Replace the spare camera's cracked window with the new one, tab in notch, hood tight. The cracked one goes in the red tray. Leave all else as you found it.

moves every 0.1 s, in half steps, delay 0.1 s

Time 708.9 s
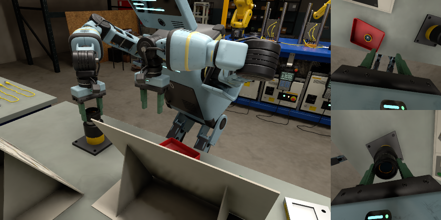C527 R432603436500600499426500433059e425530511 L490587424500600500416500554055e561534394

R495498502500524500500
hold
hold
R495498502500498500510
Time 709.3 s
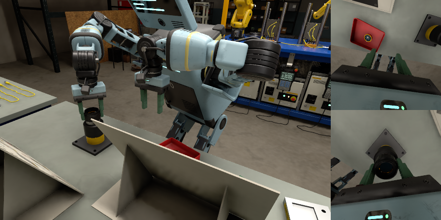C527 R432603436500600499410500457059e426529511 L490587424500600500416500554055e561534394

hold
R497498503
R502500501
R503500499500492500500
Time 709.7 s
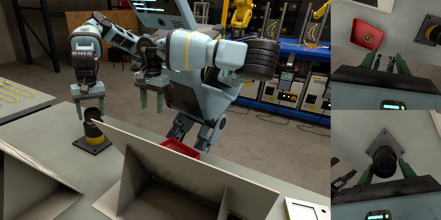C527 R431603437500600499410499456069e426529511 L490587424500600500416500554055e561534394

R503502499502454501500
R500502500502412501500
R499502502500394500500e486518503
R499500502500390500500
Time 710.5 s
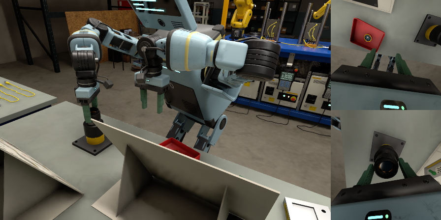C527 R431603437500600500506500400069e421536511 L490587424500600500416500554055e561535394

R500500500498390499500e490514502
R500502500499390502500
R500500500499390502500
R500500500500390500500
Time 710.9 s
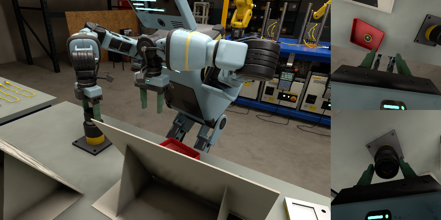C527 R431603437500600499578500437069e419539512 L490587424500600500416500554055e561535394

R500500500500390500500
R500500500500390500500
R500500500500390500500e496512500
R500500500500392500500
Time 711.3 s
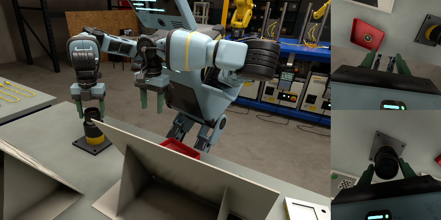C527 R431603437500600500599500516069e417544512 L490587424500600500416500554055e561535394

R503502499498390499500
R500502500498390499500
R500500500500390500500e499508497
R500500500499388502500
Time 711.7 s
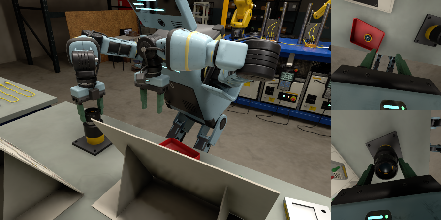C527 R431603437500600499556500583069e415547512 L490587424500600500416500554055e561535394

R500500500499390502500
R500500500500398500500
R500500500500436500500
hold
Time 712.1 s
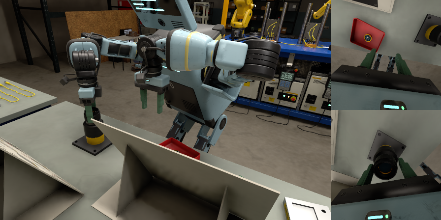C527 R431603437500600500478500597069e415549512 L490587424500600500416500554055e561535394

hold
R500500500500500500460
R500500500500500500460
R500500500500500500460
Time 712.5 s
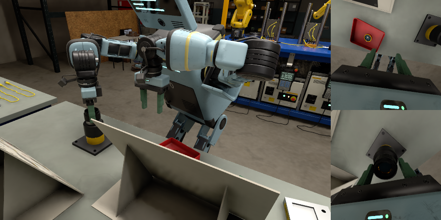C527 R431603437500600499468501595064e415550512 L490587424500600500416500554055e561535394

R499500502500500500490
R499500502500508500490
R499500502500546500490
R499500502501588498500e503484503
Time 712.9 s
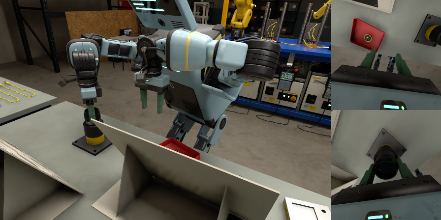C527 R431603436500600499469501595059e415550511 L490587424500600500416500554055e561535394

R499500502501608498500
R499500502502612501500
R499500502503614499500
R499500502503612499500
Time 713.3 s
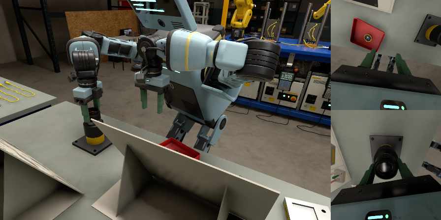C527 R431603436500600499541501591059e416547512 L490587424500600500416500554055e561535394

R499500502503612499500
R497500501503610499500
R497500501503610499500
R497498501501612498500e506482501
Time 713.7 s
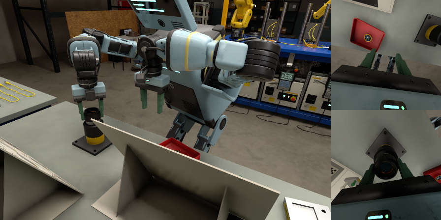C527 R431603436500600499595501531059e417544512 L490587424500600500416500554055e561535394

R497498501501612498500
R497498501501610498500
R497498501501612498500e510476502
R497498501501612498500
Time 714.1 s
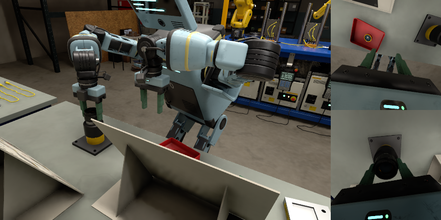C527 R432603436499600500587500450059e418541512 L490587424500600500416500554055e561535394

R497498501501612498500
R496498500500612500500
R495498502500610500500
R495498502500610500500
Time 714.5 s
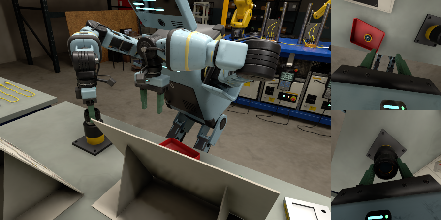C527 R432603436500600500521500402059e421536511 L490587424500600500416500554055e561534394

R495498502500612500500
R495498502500612500500
R495498502500612500500e520472498
R495498502500606500500
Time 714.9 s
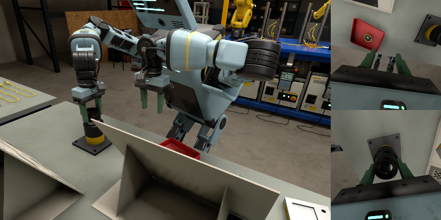C527 R432603436500600499443500418059e423533511 L490587424500600500416500554055e561534394

R495498502500566500500
R495498502502522501500
hold
hold
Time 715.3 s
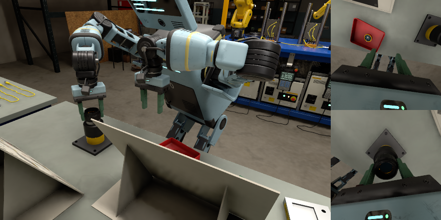C527 R432603436500600499410500456059e426529511 L490587424500600500416500554055e561535394

R495498502500500500510
hold
R497498503
hold
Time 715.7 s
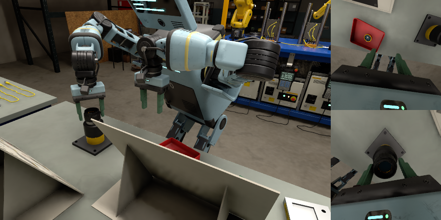C527 R431603437500600499410500456069e426529511 L490587424500600500416500554055e561535394

R503500499500492500500
R500500500500454500500
R500500500500412500500
R500502500500394500500
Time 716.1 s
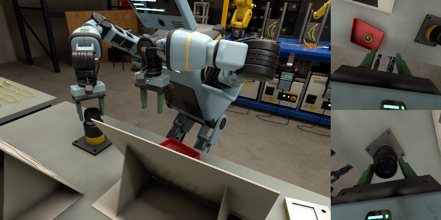C527 R431603437500600499423500436069e425530511 L490587424500600500416500554055e561535394

R500502500499390502500
R500502500499388502500
R500500500500388500500
R500500500500390500500e491516500
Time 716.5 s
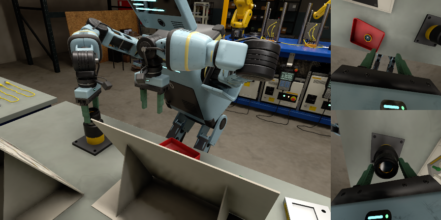C527 R431603437500600499495499400069e421535512 L490587424500600500416500554055e561535394

R500500500499390502500
R502500501499390502500
R500500500500390500500
R500500500500390500500
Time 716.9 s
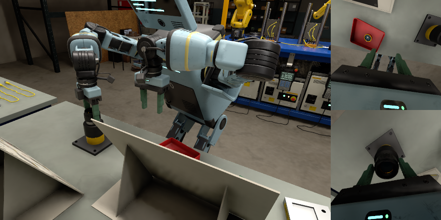C527 R431603437500600500571500429069e419539512 L490587424500600500416500554055e561535394

R500500500500390500500
R500500500500390500500e496510498
R500500500498390499500
R500500500498388499500
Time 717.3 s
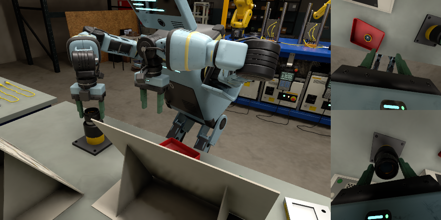C527 R431603437500600500600500504069e417543512 L490587424500600500416500554055e561535394

R500502500500388500500
R500502500499390502500
R500500500499390502500
R500500500500390500500e499508497
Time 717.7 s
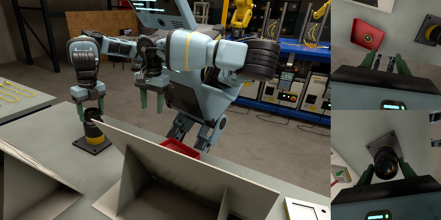C527 R431603437500600499564501577069e416546512 L490587424500600500416500554055e561535394

R500500500500390500500
R500500500500390500500
R500500500500398500500
R500500500500436500500
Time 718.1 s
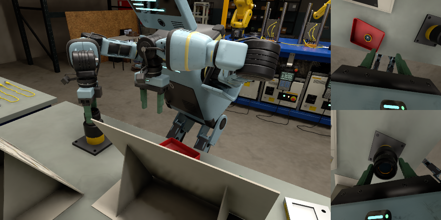C527 R431603437500600500486500599069e415549512 L490587424500600500416500554055e561535394

hold
R500500500
R500500500500500500460
R500500500500500500460
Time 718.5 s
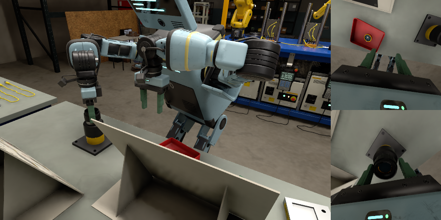C527 R431603437500600500468500595069e415550511 L490587424500600500416500554055e561535394

R500500500500500500460
R499500502500502500460
R499500502500508500490
R499500502500546500490
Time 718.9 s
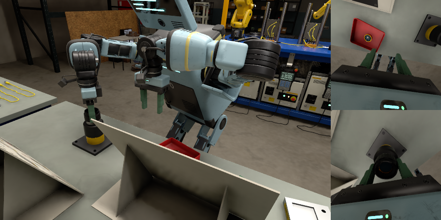C527 R431603436500600500468500595059e415550511 L490587424500600500416500554055e561535394

R499500502500588500490e502488501
R498500504500608500500
R499500502501612498500
R499500502501612498500e503486503
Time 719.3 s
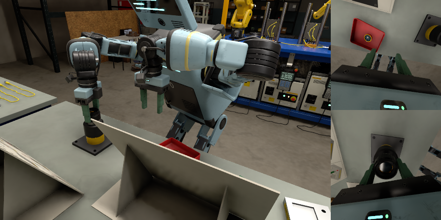C527 R431603436500600499531501595059e415548512 L490587424500600500416500554055e561534394

R497500501503614499500
R497500503502612501500
R497500503502612501500
R497500501503610499500e507480503
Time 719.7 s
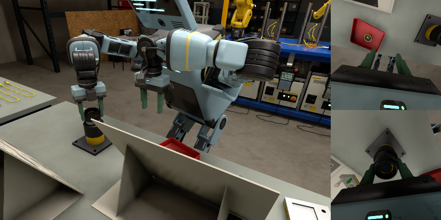C527 R431603436500600499591500540059e416546512 L490587424500600500416500554055e561535394

R497500501503610499500
R497500501501612498500
R497500501501612498500
R497500501501612498500
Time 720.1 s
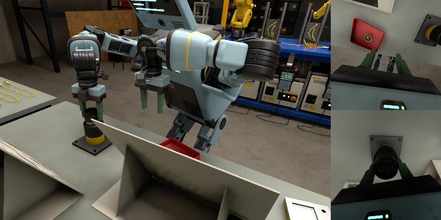C527 R432603436500600499592500460059e418542512 L490587424500600500416500554055e561535394

R497500501501612498500
R497498501501612498500e511478500
R495498502501612498500
R495498502500610500500
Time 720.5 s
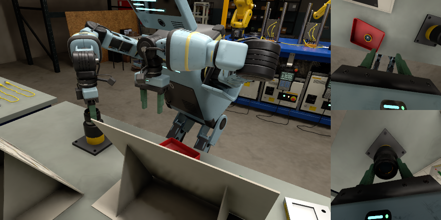C527 R432603436500600500532500405059e420538511 L490587424500600500416500554055e561535394

R495498502500612500500
R495498502500612500500
R495498502500612500500e516474498
R495498502502612501500
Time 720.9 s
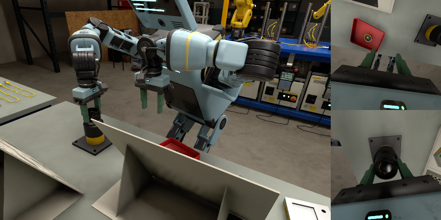C527 R432603436500600499452499412059e422534511 L490587424500600500416500554055e561535394

R497498501502606501500
R497498501500568500500
R498498499500528500500
R497498497500508500500
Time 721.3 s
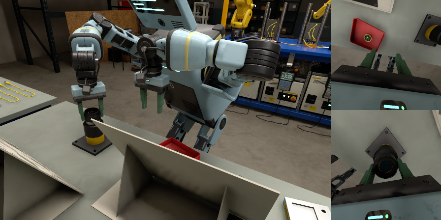C527 R431603437500600500411500454059e425530511 L490587424500600500416500554055e561535394

hold
R497498497498502499510
hold
hold
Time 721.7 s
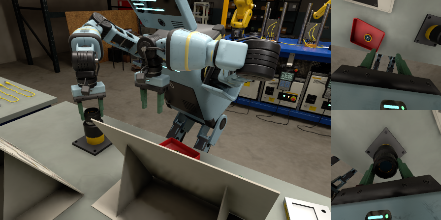C527 R431603437500600499411500455067e425530511 L490587424500600500416500554055e561535394

hold
hold
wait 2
R502478501500500500506
R502452501500498500500
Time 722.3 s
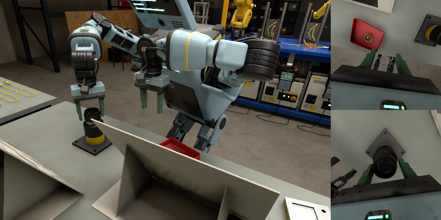C527 R431603437501600500410500456069e425530511 L490587424500600500416500554055e561535394

R502436505500488500500
R505432513500474500500
R512436533500460500500
R519446552502452501500
